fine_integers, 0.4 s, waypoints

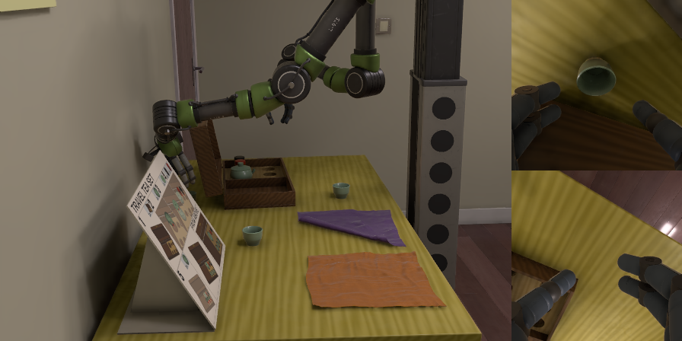R 367 -390 156, 2 9 -100, -78 -62 -7, 39, tips 0 -29 145, 12 28 146, -12 28 146. L 624 122 95, -21 -30 -93, 60 -79 12, 68, tips 0 43 145, 12 -42 147, -12 -41 146. Base. Camera 236 1889 619, 9 -96 -27, -100 -9 -3
36706,-38996,15624,-27582,13201,347,3943,0,-2873,14512,1152,2787,14642,-1151,2772,14635,62412,12209,9532,27472,8870,-4344,6777,0,4320,14527,1151,-4198,14664,-1151,-4136,14624,0,0,0

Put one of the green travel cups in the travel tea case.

36676,-39013,13555,-27579,13204,343,3943,0,-2880,14508,1151,2769,14661,-1152,2788,14633,62530,12182,7538,27474,8869,-4331,6730,0,4267,14523,1151,-4224,14701,-1151,-4151,14628,-8,-2,-1
